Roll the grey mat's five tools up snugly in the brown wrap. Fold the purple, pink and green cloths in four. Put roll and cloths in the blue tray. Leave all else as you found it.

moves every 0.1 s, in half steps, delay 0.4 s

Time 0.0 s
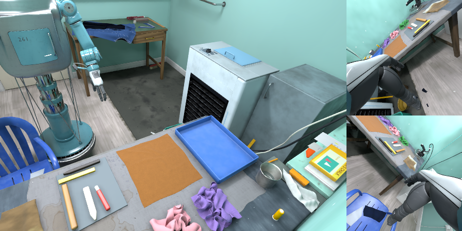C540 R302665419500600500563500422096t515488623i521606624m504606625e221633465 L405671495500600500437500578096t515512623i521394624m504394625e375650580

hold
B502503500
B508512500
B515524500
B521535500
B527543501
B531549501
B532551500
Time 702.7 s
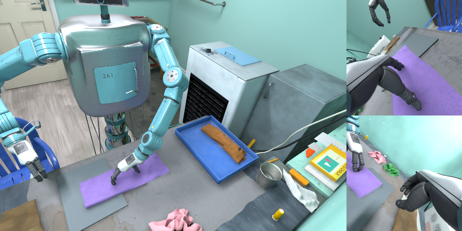C540 R395668356529594480563466430025t515527624i521567625m504567625e316618433 L465700379494600496584507553096t516513623i521394624m505394625e513607440

L494510499t502466497i499522502m500512500e495514502
L494512499t502479494i500519500m500508500
L499512502501502498500t502482491i500525496m500520498
L499512502t500498497i500516497m500513499
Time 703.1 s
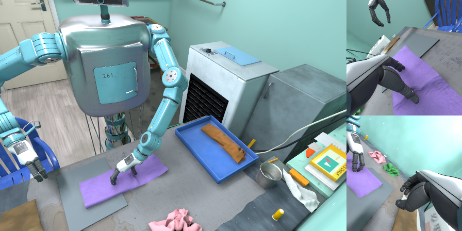C540 R395668356529594480563466430025t515527624i521567625m504567625e316618433 L464699378495600496585506553077t515495627i521404627m505402626e512608440

L500514500t498517502i501506497m499504500
L500512500501500498500t497536505i501488499m499488501e494516503
L495504497t498517503i501498499m499501501e497514505
L493504496500500500500t499512501i501495500m500497502
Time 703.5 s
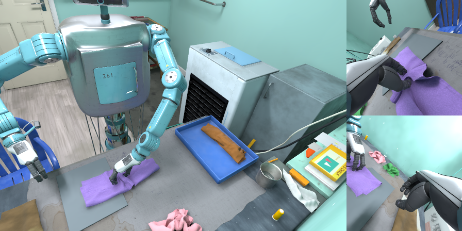C540 R394668356529594480563466430025t515527624i521567625m504567625e316618433 L462699377494600496585508553023t517458622i520420628m505419625e512609440

L493506496t500514500i500492499m500494501
Lt500517500i500489500m500488500
Lt499518499i500488500m500487500
Lt500515499i500491500m500490500
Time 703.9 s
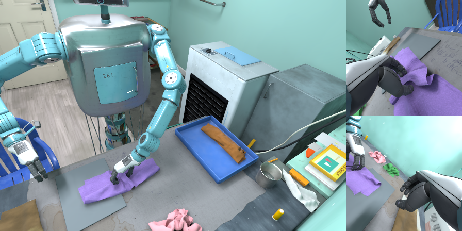C540 R395668356529594480563466430025t515527624i521567625m504567625e316618433 L462699377494600496585508553038t515477624i521424626m504422625e511611441

Lt500512499m500493500
Lt500508500
Lt500498501i500503500m501500500
Lt501483501i500512500m500506500
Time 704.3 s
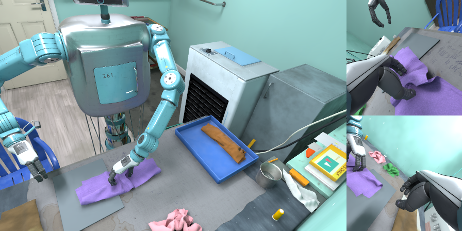C540 R395668356529594480563466430025t515527624i521567625m504567625e316618433 L461699376494600496585507553059t515490624i521416625m504416625e510611441

Lt502470498i499520499m500511499
Lt502462494i499522497m500513498
Lt500504500i500491501m500498501
Lt499522501i501481501m500493501
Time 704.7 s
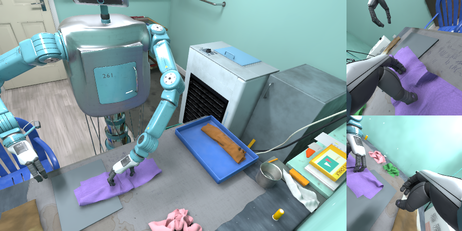C540 R395668356529594480563466430025t515527624i521567625m504567625e316618433 L461699376494600496585507553070t515497624i521413625m504411625e510611440

Lt498527502i501481501
Lt499521500i500494500
Lt500517500i500499500
Lt500514499
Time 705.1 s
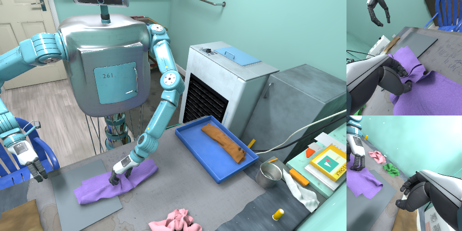C540 R395668356529594480563466430025t515527624i521567625m504567625e316618433 L461700376495600496585506553024t517468622i520434624m504423624e510612441

Li500500499
hold
Lt501505500
Lt501503500
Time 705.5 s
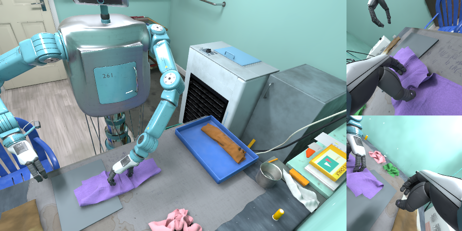C540 R395668356529594480563466430025t515527624i521567625m504567625e316618433 L461699376494600496585507553062t514492624i521414626m504415625e510611440

Lt502502501i500500501
Lt502501500
L504508505500500500500t502500500
L504508505502500497500t501499500e501510503
L503508504505500496500t501499501
L501508503504500497500t501499501
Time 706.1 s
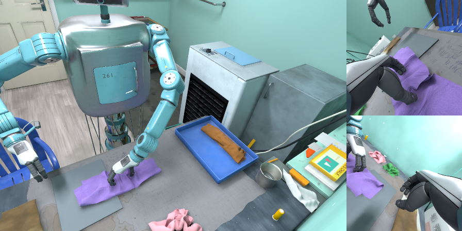C540 R395668356529594480563466430025t515527624i521567625m504567625e316618433 L461699376494600496585507553068t514497624i521414625m504415625e510611440

L501508503502500497500
L501508503502500497500t502499500
L501508503502500497500t502499500i500501500e497508501
Le499512502
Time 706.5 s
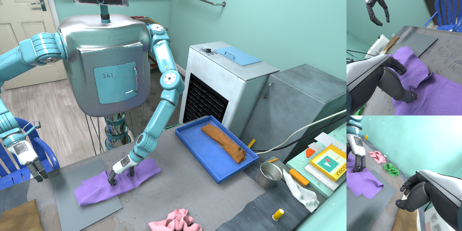C540 R395668356529594480563466430025t515527624i521567625m504567625e316618433 L461700376497600498585504553065t515495624i521414626m504415625e510611440

Lt500498500
Lm500500501
L503508504e499508502
Le499510502
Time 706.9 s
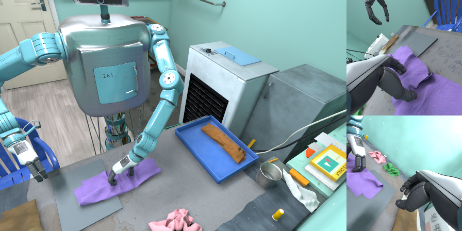C540 R395668356529594480563466430025t515527624i521567625m504567625e316618433 L462700376498600499585502553064t516493625i521415625m504415625e509611440

L503506504504500497500t499498500
Le499508502
L503506504
Lt500500499
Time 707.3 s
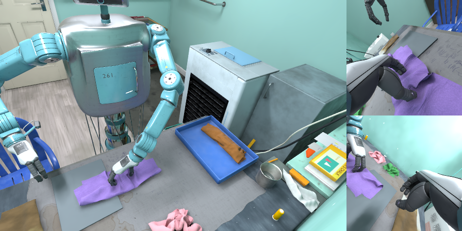C540 R395668356529594480563466430025t515527624i521567625m504567625e316618433 L462700377498600498585502553062t516492625i521415625m504415625e510612441

L503504504501502498500t500501500e500508504
Le502510505
hold
L503504502
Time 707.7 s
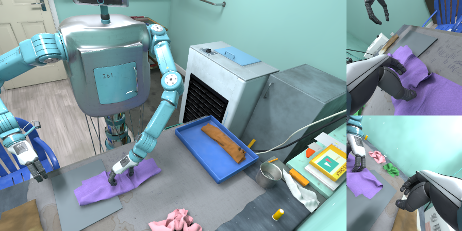C540 R395668356529594480563466430025t515527624i521567625m504567625e316618433 L462700377498600499585502553061t515491625i521415625m504415625e511613441

L503502502e503506504
L502498501e503504504
L502494501502500497500e502496501
L500486500e505490498
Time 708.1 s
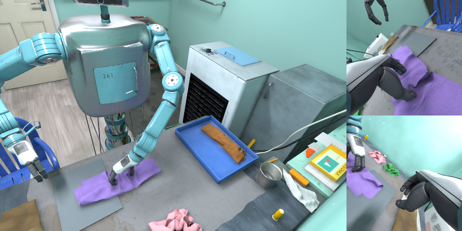C540 R395668356529594480563466430025t515527624i521567625m504567625e316618433 L462700377499600499585502553062t515492625i521415625m504415625e511615442

L500478500e512488500
L500472500e516486500
L500468500e517486503
L500468500e517490503
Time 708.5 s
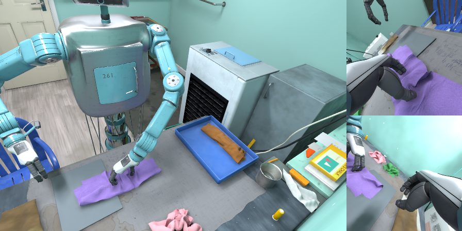C540 R395668356529594480563466430025t515527624i521567625m504567625e316618433 L463699377500600500585500552062t515492625i521415626m504415626e512615443

L500468500e515486502
L498470499e513484498
L500476500
L500486500
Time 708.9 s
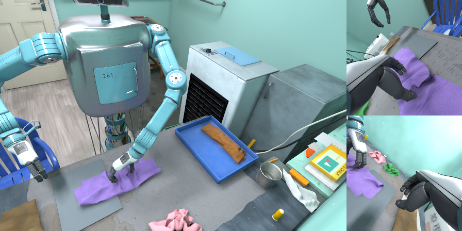C540 R395668356529594480563466430025t515527624i521567625m504567625e316618433 L462694377500600500585500553062t515492625i521415626m504415626e515612443

L500494500
hold
hold
hold
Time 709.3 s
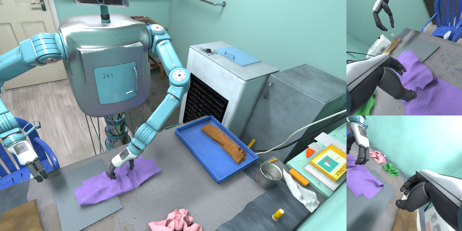C540 R395668356529594480563466430025t515527624i521567625m504567625e316618433 L462688377500600500585500553062t515492625i521415626m504415626e518609443

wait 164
L499500506t500502500i500497500m500497500
L498502515t500499500i500502500m500503500
L499502518t500493500i500509500m500509500
L499500518500498500500t500489500i500511500m500512500
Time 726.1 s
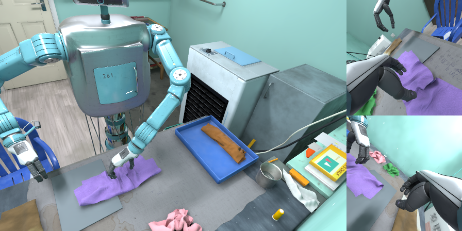C540 R395668356529594480563466430025t515527624i521567625m504567625e316618433 L462687377500600500585500553062t515492625i521415626m504415626e518608443

L499500518t500489500i500510500m500506500
L497502517t500497500m500506500
L497504517502498501500t500497500
L499506518t500499499i500502499m500502499
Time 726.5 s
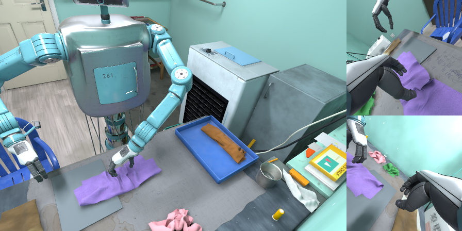C540 R395668356529594480563466430025t515527624i521567625m504567625e316618433 L462687380500600500585500553058t515490625i521418626m504418626e520608443

L499506518500498500500t501490498i500506498m500503498
L497506517t500499500i500501500m500501500
L497508514500498500500t500495499i500503500m500502500
L498510515t499502501i500497501m500499501
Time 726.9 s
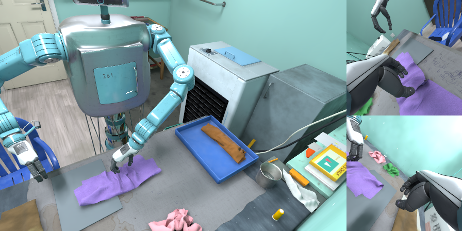C540 R395668356529594480563466430025t515527624i521567625m504567625e316618433 L462688384500600501584500554039t515481625i521428626m504427626e522606444

L499512513500498500500
L499516511500496500500
L498520508t500501500
L499522506500498500500e497516505
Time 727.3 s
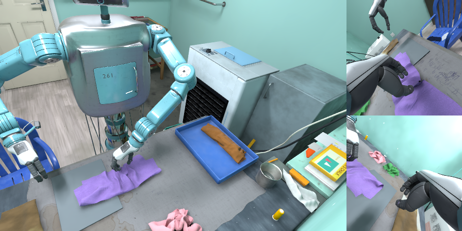C540 R395668356529594480563466430025t515527624i521567625m504567625e316618433 L461689387500600500583500555031t515476624i521431625m504429625e523604444

L500522504500498500500e498524508
L500522504e498524508
L499522502500498500500e498524508
L500520500e498524508
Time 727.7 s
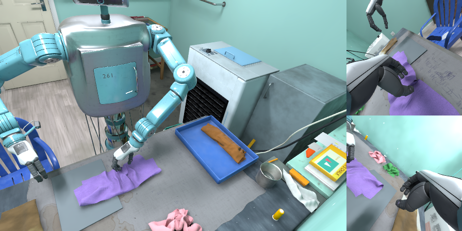C540 R395668356529594480563466430025t515527624i521567625m504567625e316618433 L461693389500600500582500557035t515478625i521428625m504428626e523605444

L499514502500498500500e499516506
hold
L500500500
Lt500497500i500502500m500503500
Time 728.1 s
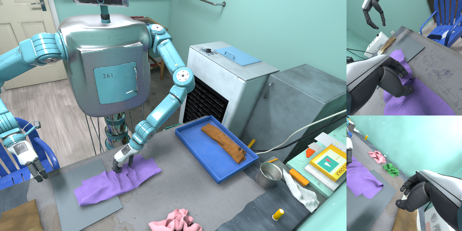C540 R395668356529594480563466430025t515527624i521567625m504567625e316618433 L461698390500600500582500558035t515479624i521428625m504428626e523610446

Lt501491499i500505499m500503499
Lt501483496i500511498m500506498
Lt502479494i500513497m500507498
Lt501484495i499511497m500507498
Lt501490497i499508498m500506499
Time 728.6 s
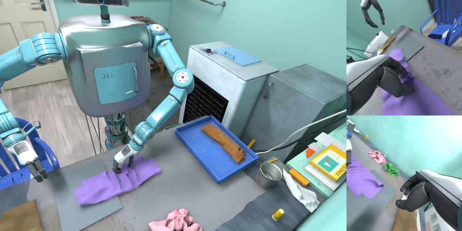C540 R395668356529594480563466430025t515527624i521567625m504567625e316618433 L461699390500600500581500558034t515478624i521429625m504429626e522612447

Lt500494499m500505499
Lt501493498i500506498m500504499
Lt501492498i500508498m500504500
Lt501491497i500509497m500504500
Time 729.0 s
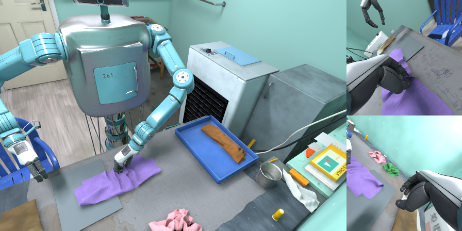C540 R395668356529594480563466430025t515527624i521567625m504567625e316618433 L461699390500600500581500558003t517457619i521442622m504436623e522612447

Li500510497m500504500
Lt501489496i500512496m500504499
hold
Lt500488495i499512496m500504499
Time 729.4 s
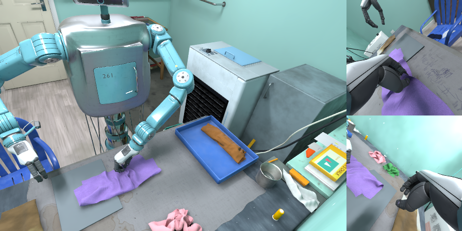C540 R395668356529594480563466430025t515527624i521567625m504567625e316618433 L461699390500600500581500558000t517456620i520442623m504441622e522612447

Li499513496
Lt500487495i499513495
Li499514495m501504499
Lt500486494
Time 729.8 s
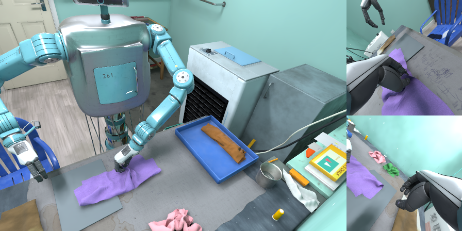C540 R395668356529594480563466430025t515527624i521567625m504567625e316618433 L461699390500600500581500558000t517456621i522442624m504444623e522612447

Le492476486
Lt500485494i499514494m500505498e482454471
Le476450468
Le475460475
Li498515494e477468480
Le481476485
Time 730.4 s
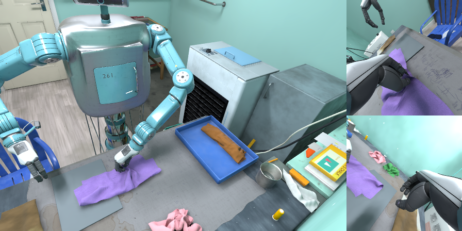C540 R395668356529594480563466430025t515527624i521567625m504567625e316618433 L461699390500600500581500558000t517456622i521443625m505446624e522610446

Lm500505498
Lt501485493e487486490
Li500516494
Le490490494
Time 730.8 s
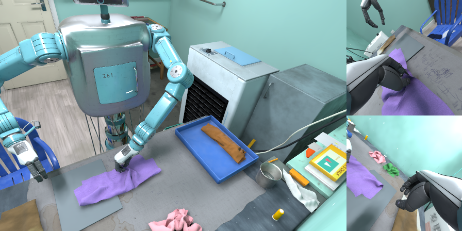C540 R395668356529594480563466430025t515527624i521567625m504567625e316618433 L461699390500600500581500558000t517456622i522442625m504446624e517601440

hold
Lt501484493e491492495
hold
Lm500505498
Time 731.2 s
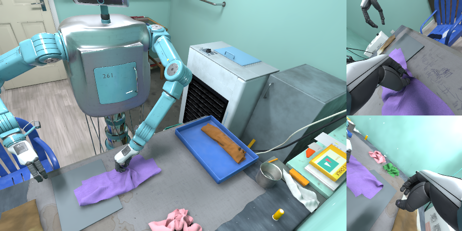C540 R395668356529594480563466430025t515527624i521567625m504567625e316618433 L461699390500600500581500558000t516456622i520442625m504446624e514598438

Le493494496
L501490498499496502500
L504472497500492504500
L505458496501490507500t501483493i499516494
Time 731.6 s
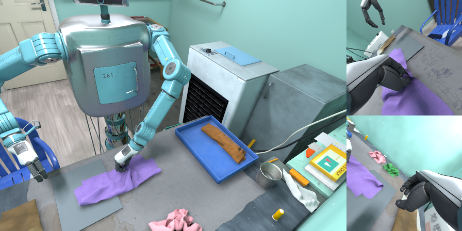C540 R395668356529594480563466430025t515527624i521567625m504567625e316618433 L461699390500600500581500558000t517456622i521443625m504447624e513597437

L505454496501490507500
L506456497501488507500
L507454495502488508500i497516493m501505498
L507454495501488510500t500483492i497517493
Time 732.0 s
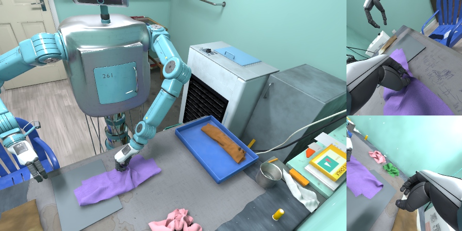C540 R395668356529594480563466430025t515527624i521567625m504567625e316618433 L461696390499600500580501561000t517456622i521443625m504447624e513594437

L507454495500488509500
L509452496500486509500
L510446494501484510500
L514440492502482513500
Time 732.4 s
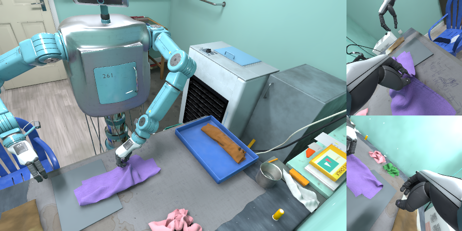C540 R395668356529594480563466430025t515527624i521567625m504567625e316618433 L462686389493600500574505567000t517456623i523443626m504448624e518587438

L519430490503478515500
L524424490503476515500
L524424490502474517500
L525426491501474519500
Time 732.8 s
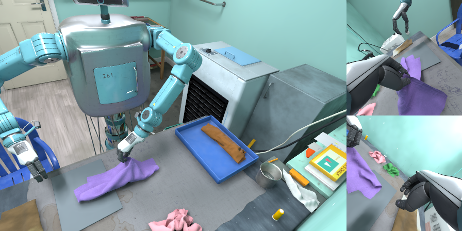C540 R395668356529594480563466430025t515527624i521567625m504567625e316618433 L464676388486599499566510574000t517456623i523443626m504448624e523580441

L528426491499474518500
L530424492499474518500
L530426492499476518500
L530426492499476518500
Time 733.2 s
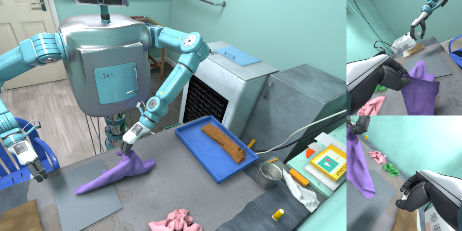C540 R395668356529594480563466430025t515527624i521567625m504567625e316618433 L467662386477597498554514583000t517456622i523443626m504448624e530571447

L530426492497478517500
L527426492497480517500
L525430493497482514500
L525432493498482512500
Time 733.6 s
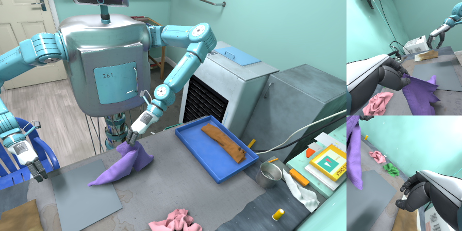C540 R395668356529594480563466430025t515527624i521567625m504567625e316618433 L474644384464593491532521592000t517456622i523443626m504448624e537564455

L524434495498484512500
L523434497496486511500
L521436496496488511500
L521436496496488511500
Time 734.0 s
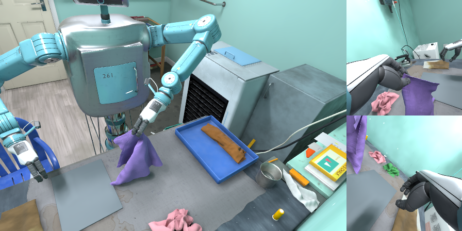C540 R395668356529594480563466430025t515527624i521567625m504567625e316618433 L479629382455588483515526596000t517456622i523443626m504448624e542558463

L521436496496486511500
L523436497496488511500
L523436497494488510500
L523436497494488510500
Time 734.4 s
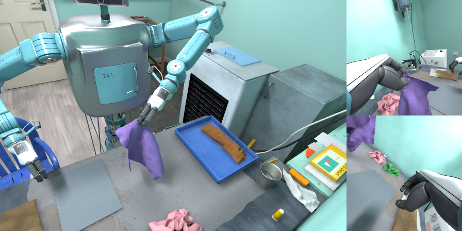C540 R395668356529594480563466430025t515527624i521567625m504567625e316618433 L484614380450583476502529596000t517456622i523443626m504448624e543552470

L523436497494490510500
L520440497495492509500
L517448498496492507500
L513464498497494505500
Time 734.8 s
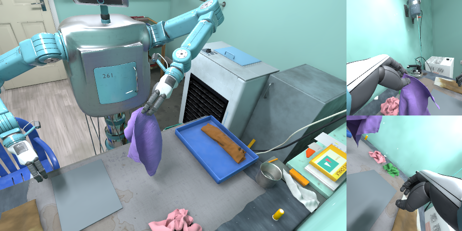C540 R395668356529594480563466430025t515527624i521567625m504567625e316618433 L488602380446579470492531595000t517456622i523443626m504448624e544546477

L507484499
hold
hold
hold
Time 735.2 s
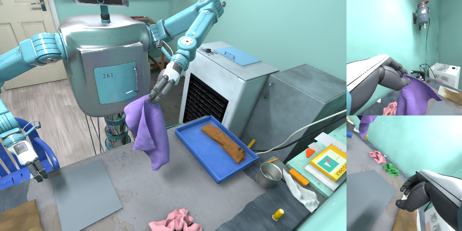C540 R395668356529594480563466430025t515527624i521567625m504567625e316618433 L492588379443573462482534592000t517456622i523443626m504448624e542541483

hold
hold
hold
hold
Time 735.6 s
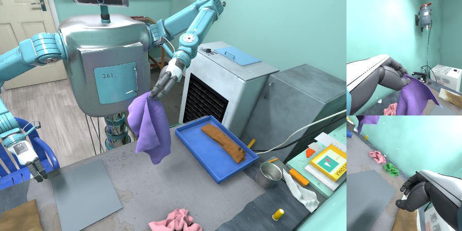C540 R395668356529594480563466430025t515527624i521567625m504567625e316618433 L493586378443572461481534592000t517456622i523443626m504448624e542540484

hold
hold
hold
hold
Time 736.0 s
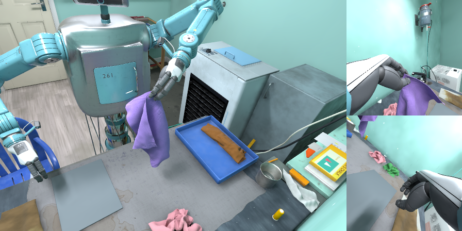C540 R395668356529594480563466430025t515527624i521567625m504567625e316618433 L493586378443572461481534592000t517456622i523443626m504448624e542540484

hold
hold
hold
hold
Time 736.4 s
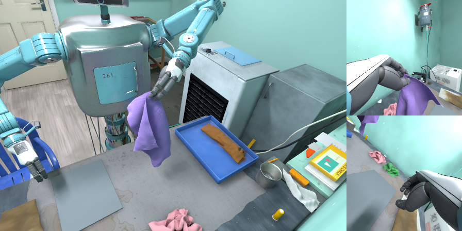C540 R395668356529594480563466430025t515527624i521567625m504567625e316618433 L493586378443572461481534592000t517456622i523443626m504448624e542540484

hold
hold
hold
hold
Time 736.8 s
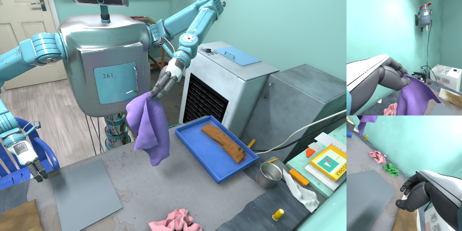C540 R395668356529594480563466430025t515527624i521567625m504567625e316618433 L493586378443572461481534592000t517456622i523443626m504448624e542540484

hold
hold
hold
hold
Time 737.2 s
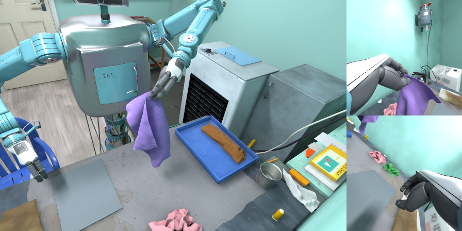C540 R395668356529594480563466430025t515527624i521567625m504567625e316618433 L493586378443572461481534592000t517456622i523443626m504448624e542540484

hold
hold
hold
hold
